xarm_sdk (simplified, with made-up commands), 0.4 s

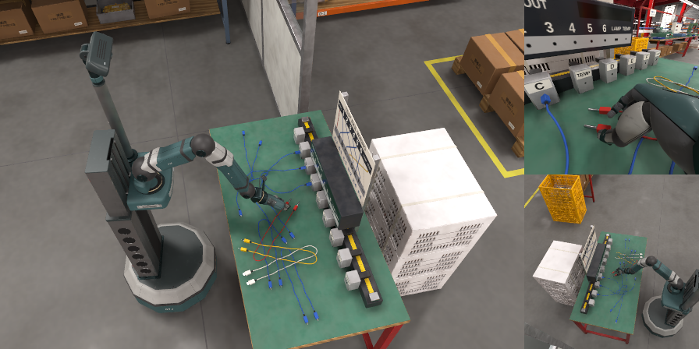R 699 -53 32, 49 43 -76, 66 -75 0, 16, tips 15 25 125, 15 69 125, 7 44 74. Base. Camera 541 -1259 1874, 2 60 -80, 100 -7 -2
arm.set_servo_cartesian([699.1, -52.5, 32.1, -179.8, -40.5, 41.1])
arm.set_gripper_position(146)
arm.move_thumb(14.9, 24.7, 124.7)
arm.move_index(15.5, 68.7, 125.4)
arm.move_middle(6.6, 43.7, 74.4)
base.move(0.0, 0.0, 0.0)

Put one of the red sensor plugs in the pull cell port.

arm.set_servo_cartesian([701.3, -50.0, 14.0, -180.0, -40.6, 41.5])
arm.set_gripper_position(148)
arm.move_thumb(15.1, 24.7, 124.7)
arm.move_index(15.4, 69.3, 125.4)
arm.move_middle(6.6, 43.8, 73.7)
base.move(-0.1, 0.0, 0.0)
